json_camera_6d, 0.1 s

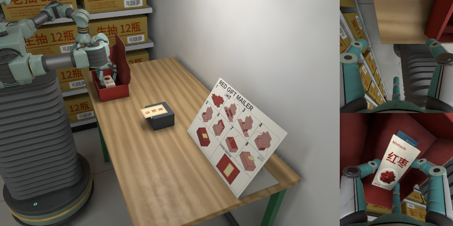R -374 -188 1581, -1 82 57, -92 22 -32, 71, tips 0 -46 147, 37 19 146, -36 21 146. L -538 -358 1696, -11 84 53, 79 40 -46, 137, tips 0 76 147, 66 -38 147, -66 -38 147. Base. Camera 828, 0 -82 -58
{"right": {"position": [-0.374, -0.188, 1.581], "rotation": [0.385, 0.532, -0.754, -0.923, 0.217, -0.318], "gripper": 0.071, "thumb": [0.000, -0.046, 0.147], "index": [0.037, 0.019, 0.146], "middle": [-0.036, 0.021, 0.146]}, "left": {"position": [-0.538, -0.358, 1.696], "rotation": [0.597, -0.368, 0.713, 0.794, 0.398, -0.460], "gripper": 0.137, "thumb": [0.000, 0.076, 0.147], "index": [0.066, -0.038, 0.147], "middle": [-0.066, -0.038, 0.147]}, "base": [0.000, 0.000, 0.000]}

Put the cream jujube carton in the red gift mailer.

{"right": {"position": [-0.375, -0.175, 1.590], "rotation": [0.385, 0.532, -0.754, -0.923, 0.219, -0.317], "gripper": 0.056, "thumb": [0.000, -0.034, 0.145], "index": [0.033, 0.013, 0.145], "middle": [-0.029, 0.011, 0.144]}, "left": {"position": [-0.538, -0.358, 1.696], "rotation": [0.597, -0.368, 0.712, 0.794, 0.398, -0.460], "gripper": 0.136, "thumb": [0.000, 0.076, 0.147], "index": [0.065, -0.038, 0.147], "middle": [-0.065, -0.038, 0.147]}, "base": [0.000, 0.000, 0.000]}
